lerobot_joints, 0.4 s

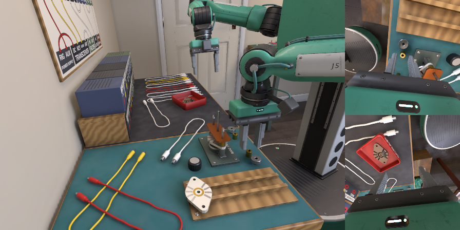R joints 113 56 -108 122 -76 69 -10, 494 -196 138, 7 26 -96, -96 29 1, 80. L joints 90 38 -95 97 89 -85 132, 608 180 43, 0 1 -100, 96 -29 -1, 29. Torso joints 490. Base. Camera 956 490 359, -35 -82 -46, -90 43 -7
{"right_j1.pos": 112.5, "right_j2.pos": 56.0, "right_j3.pos": -108.1, "right_j4.pos": 122.1, "right_j5.pos": -76.0, "right_j6.pos": 68.9, "right_j7.pos": -10.3, "right_grip.pos": 72, "left_j1.pos": 90.2, "left_j2.pos": 38.3, "left_j3.pos": -95.4, "left_j4.pos": 97.1, "left_j5.pos": 89.1, "left_j6.pos": -85.3, "left_j7.pos": 132.0, "left_grip.pos": 26, "t1.pos": 490.5, "forward.pos": 0.0, "left.pos": 0.0, "turn_left.pos": 0.0}

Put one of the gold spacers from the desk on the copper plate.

{"right_j1.pos": 112.5, "right_j2.pos": 56.0, "right_j3.pos": -108.1, "right_j4.pos": 122.1, "right_j5.pos": -75.9, "right_j6.pos": 68.9, "right_j7.pos": -10.3, "right_grip.pos": 72, "left_j1.pos": 88.8, "left_j2.pos": 38.1, "left_j3.pos": -95.8, "left_j4.pos": 96.6, "left_j5.pos": 87.8, "left_j6.pos": -84.2, "left_j7.pos": 131.9, "left_grip.pos": 26, "t1.pos": 490.4, "forward.pos": -0.2, "left.pos": 0.2, "turn_left.pos": 0.0}
